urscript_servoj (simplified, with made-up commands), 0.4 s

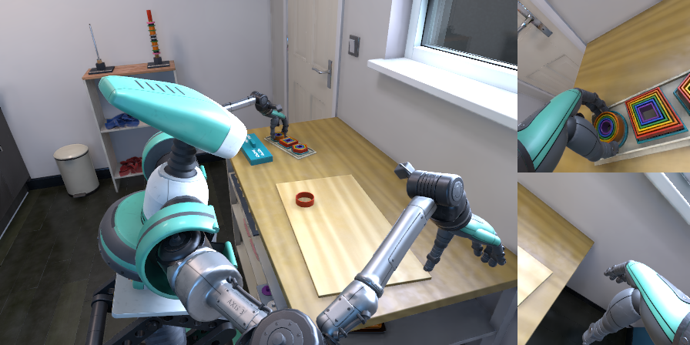R joints 121 71 -81 98 -99 80 -152, 591 -349 194, 0 0 -100, 100 -1 0, 96, tips 15 -12 123, 21 106 124, 4 106 125, -13 107 122, -28 104 102. L joints 106 79 -88 54 86 -54 6, 560 701 31, -1 -1 -100, -87 -49 1, 51, tips 15 -13 125, 24 -78 126, 6 -79 126, -10 -41 63, -21 -40 57. Torso joints 131. Base. Camera 115 -746 696, 20 84 -50, 97 -25 -5
right: servoj([2.1118, 1.2318, -1.4059, 1.7092, -1.7289, 1.3889, -2.6528])
right: rq_move(0)
right: set_thumb([0.015, -0.012, 0.123])
right: set_index([0.021, 0.106, 0.124])
right: set_middle([0.004, 0.106, 0.125])
right: set_ring([-0.013, 0.107, 0.122])
right: set_little([-0.028, 0.104, 0.102])
left: servoj([1.8430, 1.3706, -1.5417, 0.9428, 1.4993, -0.9491, 0.1015])
left: rq_move(120)
left: set_thumb([0.015, -0.013, 0.125])
left: set_index([0.024, -0.078, 0.126])
left: set_middle([0.006, -0.079, 0.126])
left: set_ring([-0.010, -0.041, 0.063])
left: set_little([-0.021, -0.040, 0.057])
set_torso([0.131])
set_base([0.000, 0.000, 0.0000])

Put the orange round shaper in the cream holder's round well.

left: servoj([1.8358, 1.3693, -1.5417, 0.9406, 1.5023, -0.9420, 0.1009])
left: rq_move(123)
left: set_index([0.024, -0.077, 0.125])
left: set_middle([0.006, -0.079, 0.125])
set_base([0.000, 0.000, -0.0001])
